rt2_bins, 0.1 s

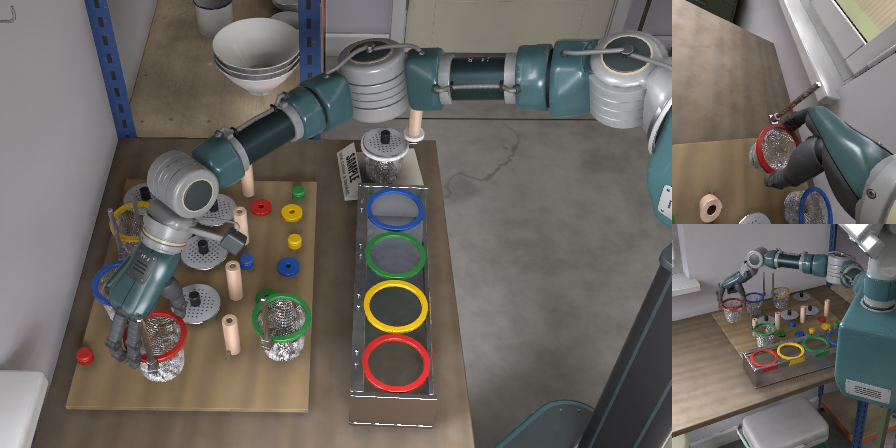R 671 -418 124, 0 0 -100, 97 23 1, 80, tips 15 1 125, 24 96 126, 6 96 126, -10 40 60, -21 39 54. Base. Camera 915 239 1047, -45 -52 -73, -76 65 1

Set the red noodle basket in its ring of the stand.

0 125 143 139 127 129 111 81 128 128 128 128 128 128 128 128 128 128 129 127 128 129 127 128 128 128
